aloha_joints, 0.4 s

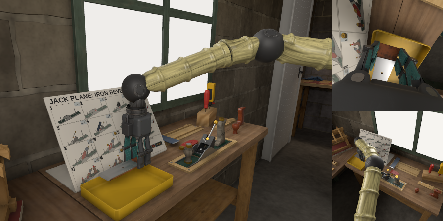R joints 100 8 53 50 -58 -72 -27, 984 -38 71, -1 0 -100, -87 50 1, 49. Torso joints 679. Base. Camera 773 658 426, 16 -95 -26, -98 -18 3
[1.752, 0.137, 0.928, 0.872, -1.005, -1.257, -0.469, 0.44, 0.679, 0.000, 0.000, 0.000]

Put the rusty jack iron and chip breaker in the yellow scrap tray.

[1.750, 0.144, 0.927, 0.887, -1.004, -1.237, -0.465, 0.36, 0.679, 0.000, 0.000, -0.001]
